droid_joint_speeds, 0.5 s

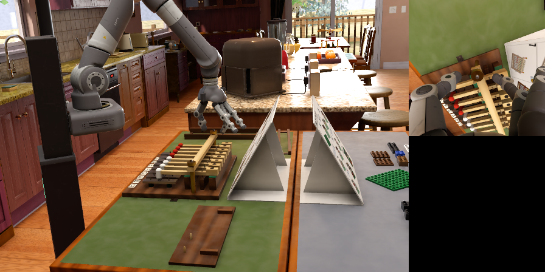R joints -13 27 -28 119 9 44 16, 512 -94 141, 0 0 -100, 55 -84 0, 69, tips 0 -47 175, 30 123 158, 0 45 178, -30 122 159. Torso joints 788. Base. Camera -164 -1785 627, 34 90 -27, 93 -37 -6

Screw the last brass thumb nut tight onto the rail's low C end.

[-0.12, -0.34, -0.08, 0.04, -0.37, 0.29, -0.09, 0.54, 0.000, 0.000, 0.000, 0.000, 0.000, 0.000, 0.000, 0.000, 0.000, 0.000, 0.004, -0.004, 0.000, 0.000, 0.000, 0.000]
